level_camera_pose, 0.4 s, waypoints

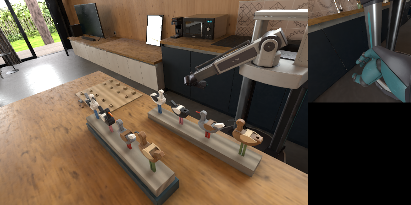R 381 798 1460, 25 65 72, 94 1 -33, 31, tips 15 25 122, 24 70 122, 7 71 123, -8 32 78, -18 32 70. Base. Camera 1541, -6 54 84, 99 11 0
R595700615525565572594501467031t500500500i500500500m500500500r500500500l500500500 B500500500

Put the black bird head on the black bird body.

B474515366
